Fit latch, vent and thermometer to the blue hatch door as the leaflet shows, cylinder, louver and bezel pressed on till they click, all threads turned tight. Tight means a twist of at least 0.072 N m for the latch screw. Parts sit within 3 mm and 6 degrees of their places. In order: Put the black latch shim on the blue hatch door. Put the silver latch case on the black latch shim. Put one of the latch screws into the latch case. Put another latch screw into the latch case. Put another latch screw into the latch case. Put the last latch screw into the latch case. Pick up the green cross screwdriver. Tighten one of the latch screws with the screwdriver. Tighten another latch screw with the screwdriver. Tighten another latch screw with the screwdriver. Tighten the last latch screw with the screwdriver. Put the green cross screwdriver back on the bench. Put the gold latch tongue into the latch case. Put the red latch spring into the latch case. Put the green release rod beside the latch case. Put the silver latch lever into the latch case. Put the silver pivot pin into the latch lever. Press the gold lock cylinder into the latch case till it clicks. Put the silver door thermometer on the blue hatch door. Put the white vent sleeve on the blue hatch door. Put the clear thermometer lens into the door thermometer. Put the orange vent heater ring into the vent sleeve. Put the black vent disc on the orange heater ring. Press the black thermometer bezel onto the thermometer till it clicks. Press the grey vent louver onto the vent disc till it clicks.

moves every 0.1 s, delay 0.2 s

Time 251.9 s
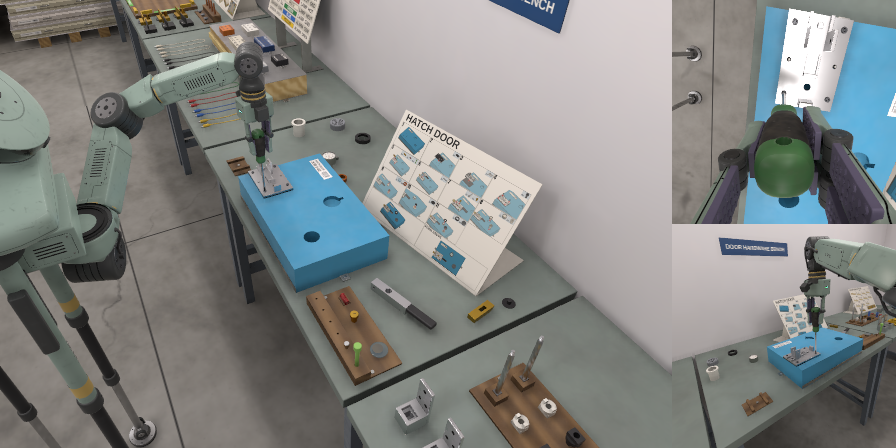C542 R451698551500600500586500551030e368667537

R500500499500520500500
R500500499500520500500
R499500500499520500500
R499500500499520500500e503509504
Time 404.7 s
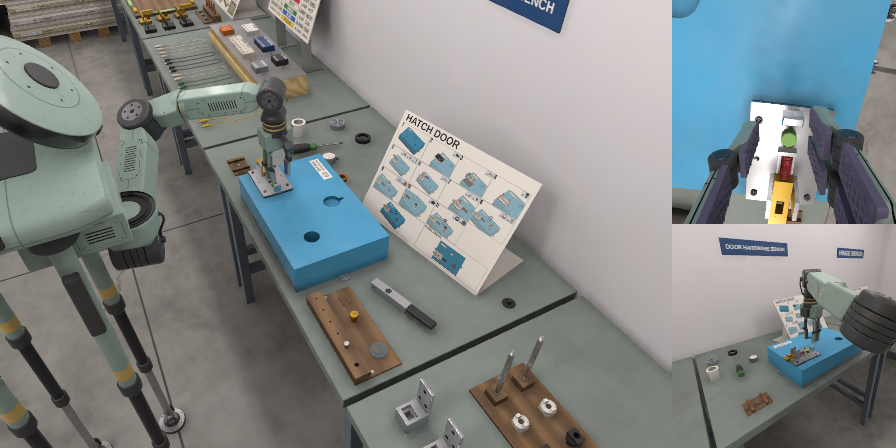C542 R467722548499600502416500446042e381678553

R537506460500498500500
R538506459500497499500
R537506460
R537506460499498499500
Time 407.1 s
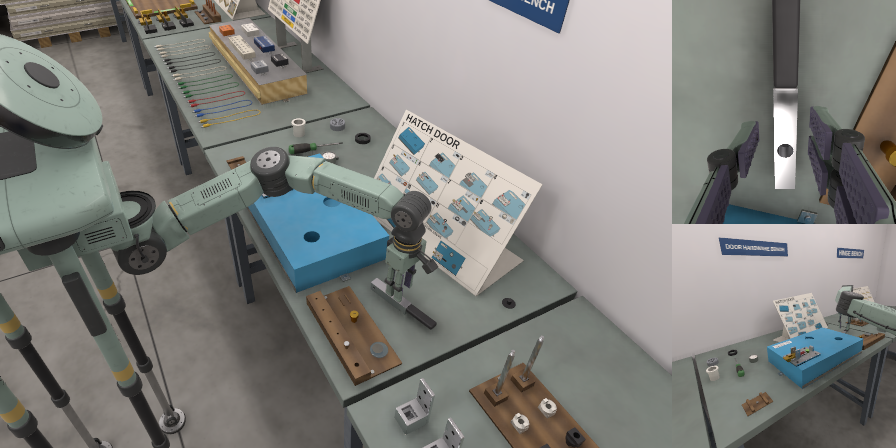C542 R544744463500600500427500432042e465688508

R499518499
R499523500
R500521500
R500516500
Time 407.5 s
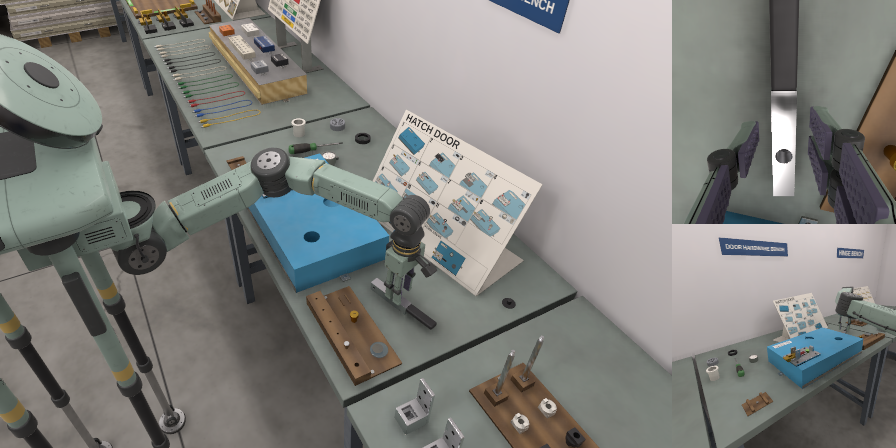C542 R543749463500600500427500432042e465691509

R500510500
R500505500
hold
hold
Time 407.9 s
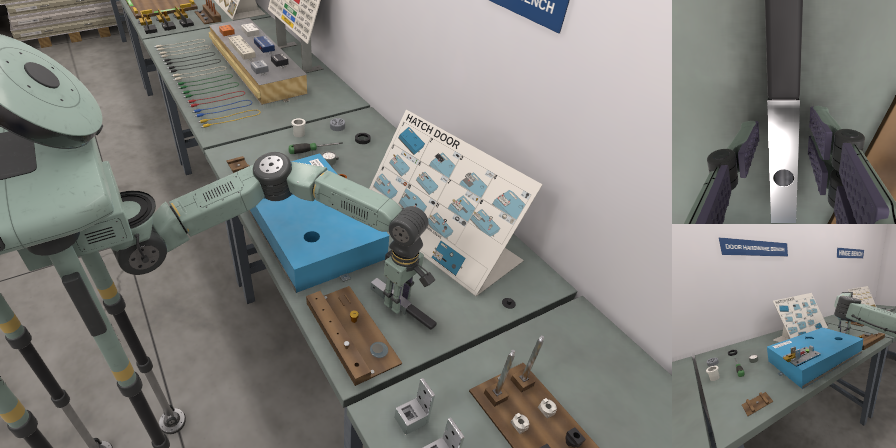C542 R543755463500600500427500432042e466694509

R500500500500500500473
hold
hold
hold
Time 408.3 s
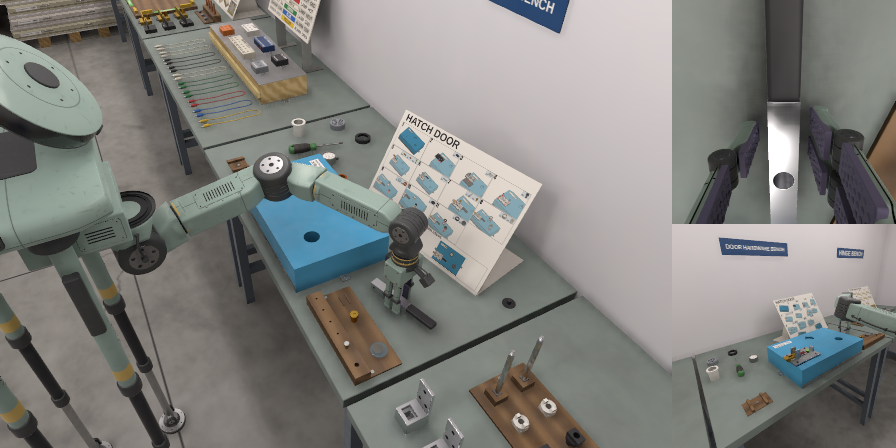C542 R543755463500600500427500432036e466694509

hold
hold
hold
hold
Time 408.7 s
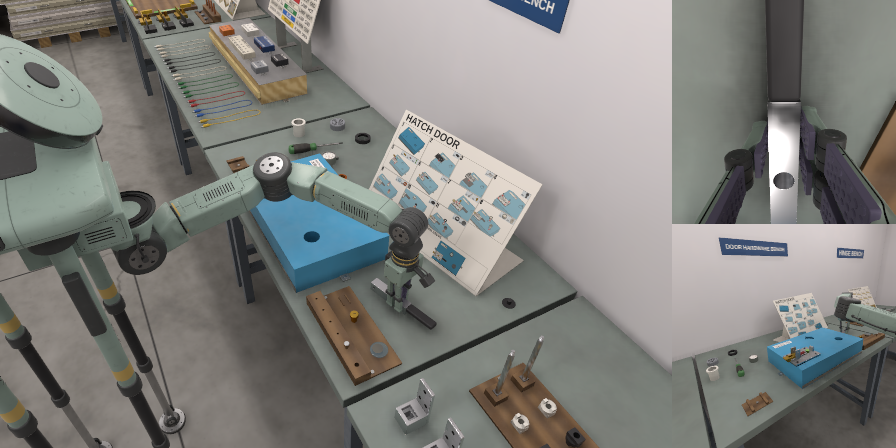C542 R543755463500600500427500432023e466694509

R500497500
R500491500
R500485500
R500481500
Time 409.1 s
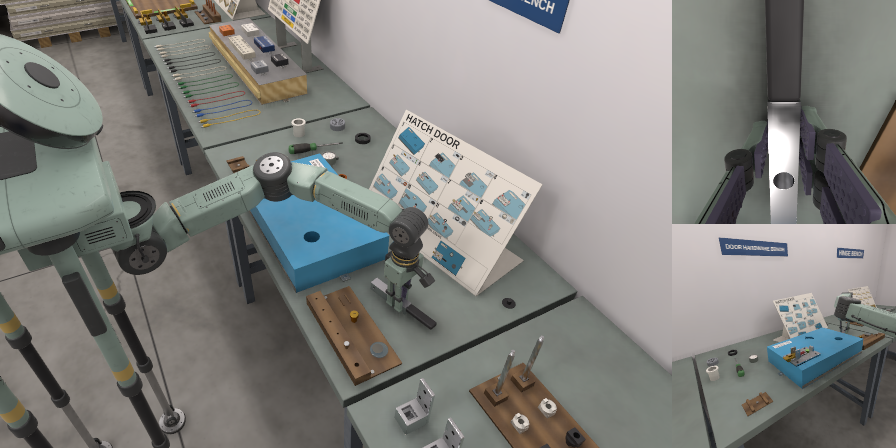C542 R543754463500600500427500432023e466693509

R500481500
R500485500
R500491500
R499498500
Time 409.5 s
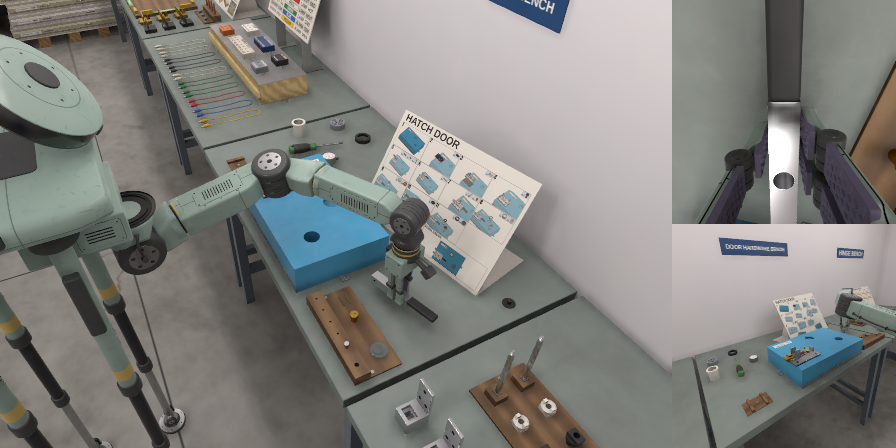C542 R543747463500600500427500432024e465690509

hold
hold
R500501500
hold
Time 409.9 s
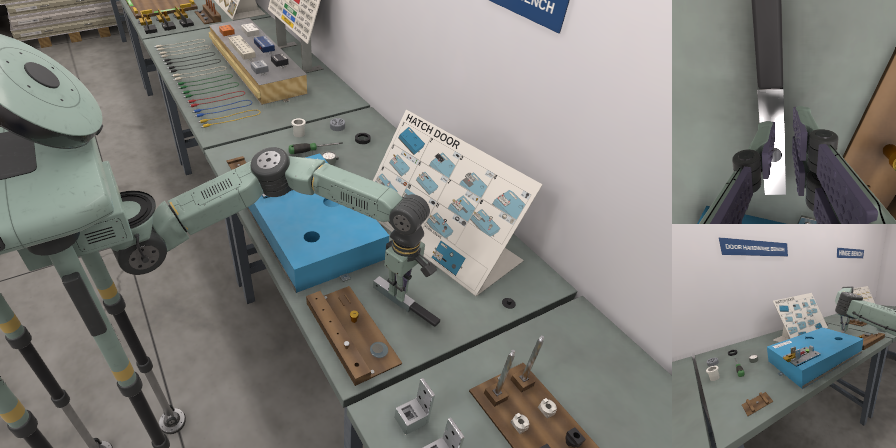C542 R543746463500600500427500432015e465689509

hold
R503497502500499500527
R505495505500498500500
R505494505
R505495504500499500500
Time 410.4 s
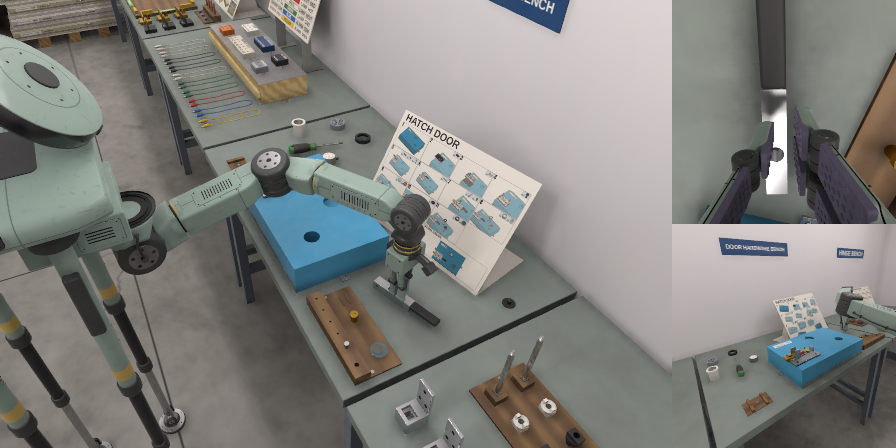C542 R544745464500600500428500431022e465689508

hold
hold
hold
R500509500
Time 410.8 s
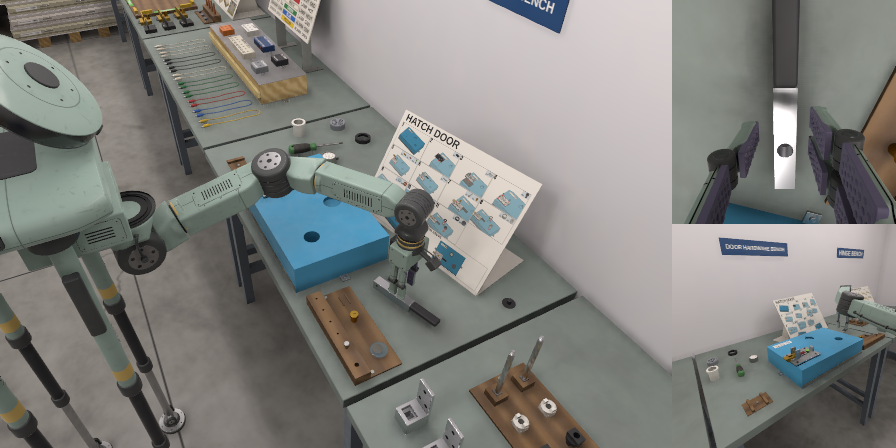C542 R546744465500600500428500430042e466689507

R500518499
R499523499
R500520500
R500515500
